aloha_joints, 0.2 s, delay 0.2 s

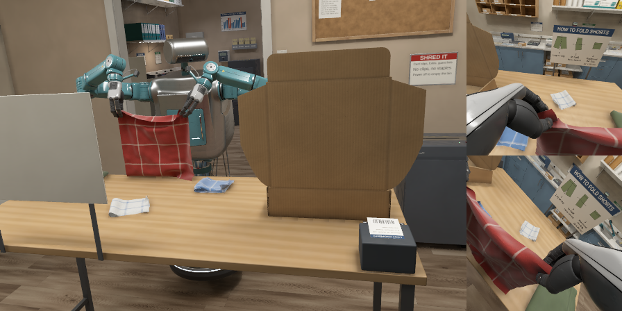R joints 111 42 -72 109 83 -95 58, 490 -152 290, -16 0 -99, 97 16 -16, 0, tips 16 43 122, 21 57 124, 4 55 124. L joints 99 55 -65 132 67 -82 119, 485 133 289, 19 -64 -74, -89 -43 15, 0, tips 16 -43 122, 21 -57 124, 4 -57 124. Torso joints 257. Base. Camera 1968 764 536, -93 -27 -27, -26 96 -7
[1.727, 0.968, -1.131, 2.304, 1.178, -1.428, 2.069, 0.00, 0.016, -0.043, 0.122, 0.021, -0.057, 0.124, 0.004, -0.057, 0.124, 1.942, 0.726, -1.261, 1.908, 1.455, -1.665, 1.007, 0.00, 0.016, 0.043, 0.122, 0.021, 0.057, 0.124, 0.004, 0.055, 0.124, 0.257, 0.000, 0.000, 0.000]

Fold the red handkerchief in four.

[1.712, 0.903, -1.153, 2.214, 1.141, -1.413, 2.041, 0.00, 0.016, -0.045, 0.121, 0.021, -0.054, 0.123, 0.004, -0.058, 0.124, 1.920, 0.718, -1.271, 1.813, 1.435, -1.643, 0.919, 0.00, 0.016, 0.045, 0.121, 0.021, 0.055, 0.123, 0.004, 0.055, 0.124, 0.257, 0.000, 0.000, 0.000]
